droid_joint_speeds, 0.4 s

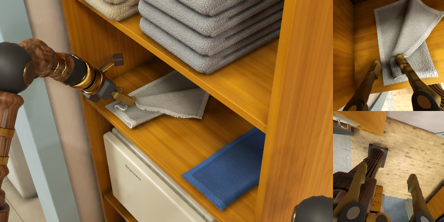R joints 169 19 25 107 -23 -72 31, 388 -195 1400, 0 0 -100, 0 -100 0, 100. L joints 146 19 -32 95 69 -28 88, 553 509 1270, 65 0 -76, 1 -100 1, 40. Torso joints 613. Camera 27 -363 2137, 45 58 -68, 77 -63 -4

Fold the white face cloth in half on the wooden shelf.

[0.00, 0.01, 0.00, 0.00, 0.00, 0.00, 0.00, 0.00, 0.04, -0.08, -0.16, -0.15, -0.17, -0.26, 0.22, 0.60, 0.000]
